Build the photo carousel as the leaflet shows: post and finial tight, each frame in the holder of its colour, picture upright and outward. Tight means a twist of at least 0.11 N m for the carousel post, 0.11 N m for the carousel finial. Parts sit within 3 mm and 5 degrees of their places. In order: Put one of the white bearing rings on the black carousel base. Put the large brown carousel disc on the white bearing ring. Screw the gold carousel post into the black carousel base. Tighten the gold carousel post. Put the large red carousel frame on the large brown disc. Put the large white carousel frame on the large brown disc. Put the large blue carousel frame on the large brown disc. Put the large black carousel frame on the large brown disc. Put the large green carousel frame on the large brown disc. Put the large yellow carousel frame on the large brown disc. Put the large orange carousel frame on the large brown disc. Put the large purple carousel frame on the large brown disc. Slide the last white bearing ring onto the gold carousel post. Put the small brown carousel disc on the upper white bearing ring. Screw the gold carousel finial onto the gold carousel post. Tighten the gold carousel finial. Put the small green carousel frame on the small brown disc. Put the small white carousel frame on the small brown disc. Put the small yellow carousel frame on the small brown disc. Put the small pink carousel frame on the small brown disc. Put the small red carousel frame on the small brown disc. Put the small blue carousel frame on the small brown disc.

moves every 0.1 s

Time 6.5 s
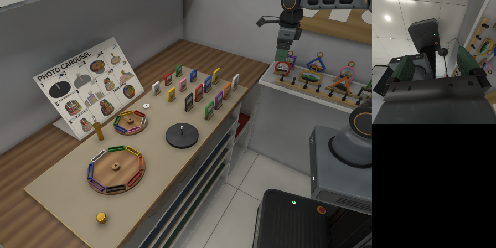C544 R589613472500600500531500595094e640550406

hold
B500500502
B501500509
B501500518
B502500528
B502500537
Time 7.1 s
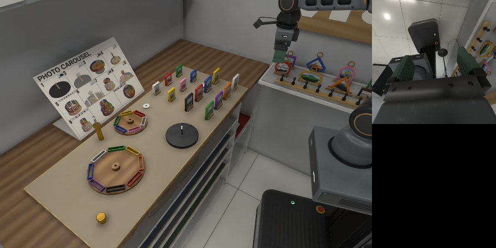C544 R586613469500600500527500596094e639550405

R499500499 B503500546
B504500553
B504500559
B504500566
B505500571
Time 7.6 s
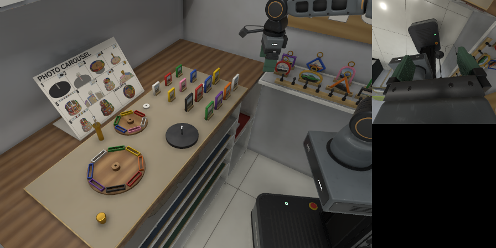C544 R570613452500600500508500600094e635550401

B506500576
R499500500 B506500580
B505500585
B505501586
B506501587
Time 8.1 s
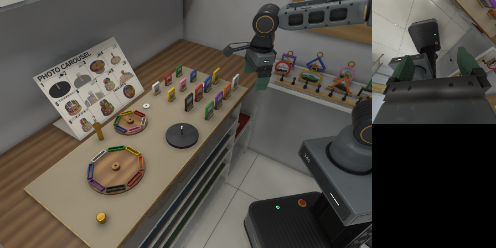C544 R554613424500600500479500598094e631550394

B506501586
B506501586
B506501583
B506500578
B505500575
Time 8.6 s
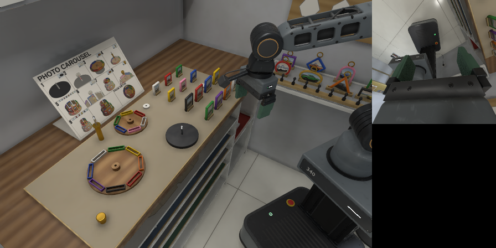C544 R546613391500600500450500587094e629550385

B504500570
B504500564
B504500557
B504500551
B503500544
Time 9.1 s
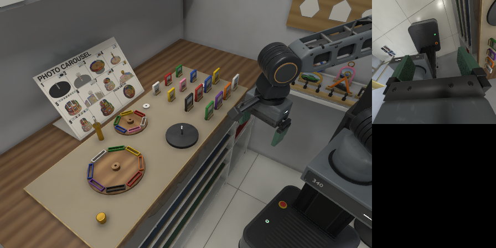C544 R547613366500600500432500573094e629550378

R500500501 B502500535
B502500525
B501500516
hold
R500500501 B501500498
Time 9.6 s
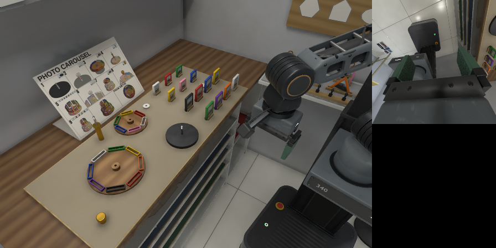C544 R549613357500600501426500567094e630550376

B505500490
B508500481
B511500473
B514500465
B517499458
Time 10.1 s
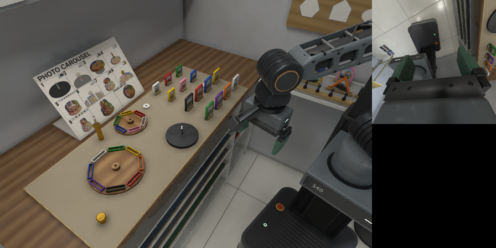C544 R544613361500600500431500573094e626550375

R499500500 B520499451
B523499446
B526499441
B528498433
R499500501 B530498428
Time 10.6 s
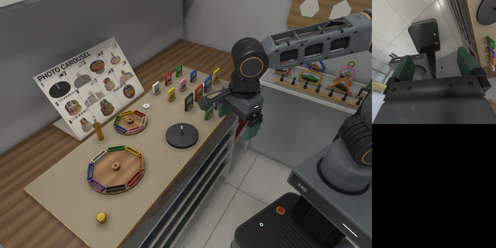C544 R531613375500600500447500585094e614550372

B532498424
B534498422
B534497419
B536497415
B536497415
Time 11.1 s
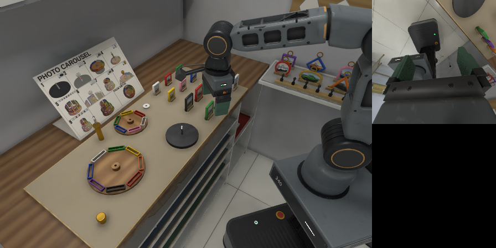C544 R518613400500600500474500597094e597550372

B537497414
B537497413
B537497415
B536497416
B534497418
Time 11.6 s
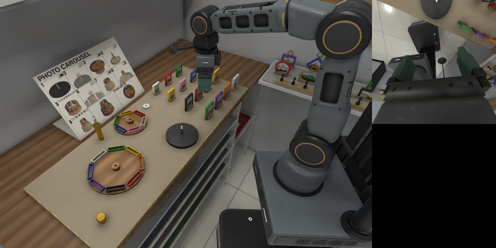C544 R513613429500600500505500600094e579550378

B533497421
B533497424
B531498428
B528498434
B526498440
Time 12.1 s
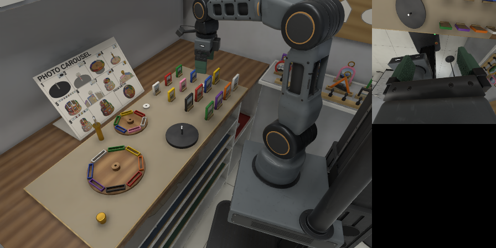C544 R516613454500600500532500595094e565550387

B524498445
B521498451
B518499458
R500500499 B515499465
B512499471
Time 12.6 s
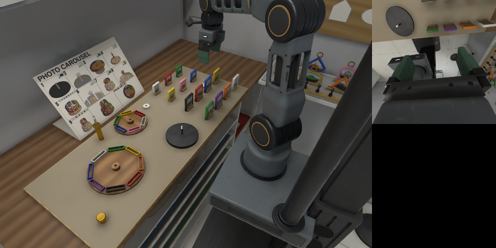C544 R521613469500600500548500588094e558550395

B509499478
B505499486
hold
hold
hold
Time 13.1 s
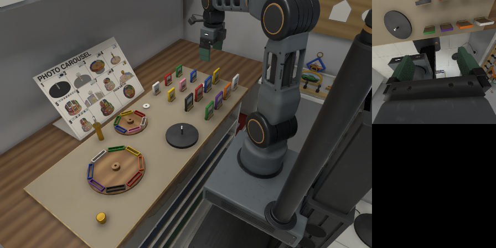C544 R522613472500600500551500586094e557550397

R499500500
hold
hold
hold
R498494500 B500500500
R495490501500500500460
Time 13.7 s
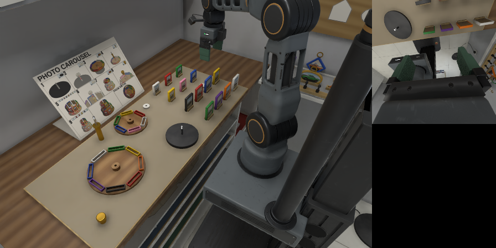C544 R522612472500600500552500586094e557550397

R487496502500500500460
R478509503500500500460
R467524504
R460534504500500500461
R455541505
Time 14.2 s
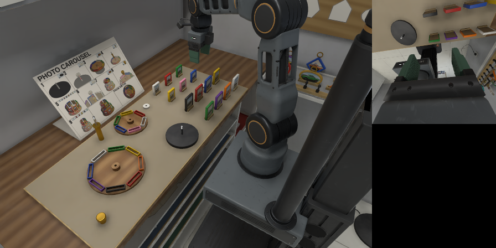C544 R509619474501600500552499586067e551552404

R453543506
R452544506
R452544506
R452544506
R452544506
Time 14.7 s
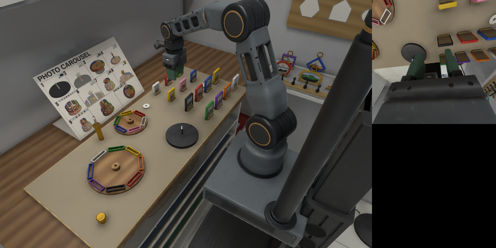C544 R484642477501600500552499586046e535561418

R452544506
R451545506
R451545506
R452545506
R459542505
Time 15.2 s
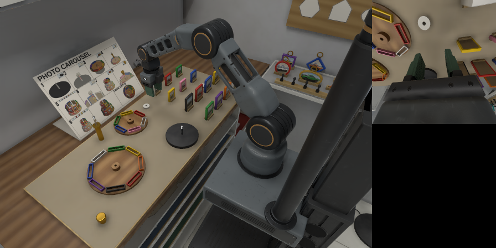C544 R459665480501600500552499586046e515580428

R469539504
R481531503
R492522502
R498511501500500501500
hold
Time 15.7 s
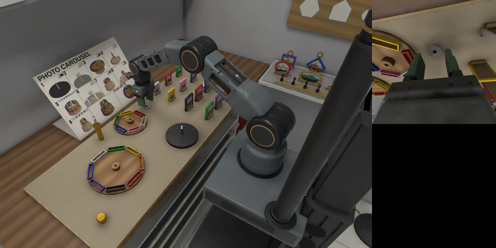C544 R450679481501600500551500586046e508593432

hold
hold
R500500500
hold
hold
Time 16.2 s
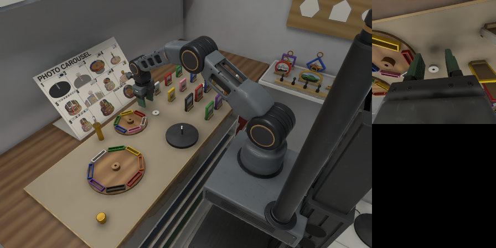C544 R450679481500600500551500586046e508593432

R501494499500501500500
R504487496500503500500
R512484489500509500500
R521486481500514500500
R525495477500518500500
